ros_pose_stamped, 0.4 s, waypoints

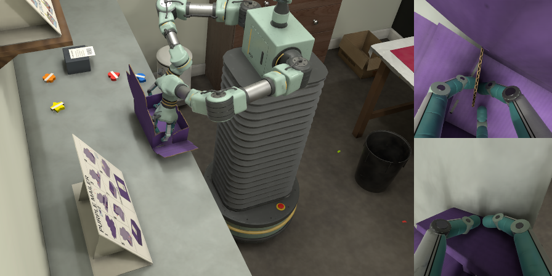R 513 -123 884, 53 3 -85, -76 47 -46, 9, tips 0 -13 144, 9 3 143, -13 7 145. L 547 90 891, 26 16 -95, 86 -48 16, 32, tips 0 -3 141, 14 -11 145, -44 -27 145. Base. Camera 933 1374 2269, -29 -63 -72, -93 36 6
right_pose: {position: {x: 0.5128, y: -0.1228, z: 0.8843}, orientation: {x: -0.500, y: 0.821, z: -0.130, w: 0.243}}
right_gripper: {position: 0.0092}
right_thumb: {thumb_x: 0.0000, thumb_y: -0.0135, thumb_z: 0.1443}
right_index: {index_x: 0.0093, index_y: 0.0027, index_z: 0.1429}
right_middle: {middle_x: -0.0128, middle_y: 0.0072, middle_z: 0.1446}
left_pose: {position: {x: 0.5475, y: 0.0899, z: 0.8911}, orientation: {x: -0.847, y: -0.509, z: -0.153, w: 0.000}}
left_gripper: {position: 0.0321}
left_thumb: {thumb_x: 0.0000, thumb_y: -0.0028, thumb_z: 0.1413}
left_index: {index_x: 0.0140, index_y: -0.0105, index_z: 0.1449}
left_middle: {middle_x: -0.0440, middle_y: -0.0275, middle_z: 0.1447}
base: {forward: 0.0000, left: 0.0000, turn_left: 0.000}

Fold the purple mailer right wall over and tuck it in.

right_pose: {position: {x: 0.5139, y: -0.1226, z: 0.8837}, orientation: {x: -0.501, y: 0.821, z: -0.130, w: 0.243}}
right_gripper: {position: 0.0000}
right_thumb: {thumb_x: 0.0000, thumb_y: -0.0101, thumb_z: 0.1426}
right_index: {index_x: 0.0054, index_y: 0.0028, index_z: 0.1408}
right_middle: {middle_x: -0.0067, middle_y: 0.0043, middle_z: 0.1416}
left_pose: {position: {x: 0.5469, y: 0.0904, z: 0.8906}, orientation: {x: -0.847, y: -0.508, z: -0.155, w: 0.004}}
left_gripper: {position: 0.0538}
left_thumb: {thumb_x: 0.0000, thumb_y: 0.0203, thumb_z: 0.1443}
left_index: {index_x: 0.0275, index_y: -0.0173, index_z: 0.1460}
left_middle: {middle_x: -0.0589, middle_y: -0.0349, middle_z: 0.1462}
base: {forward: 0.0001, left: 0.0000, turn_left: 0.000}
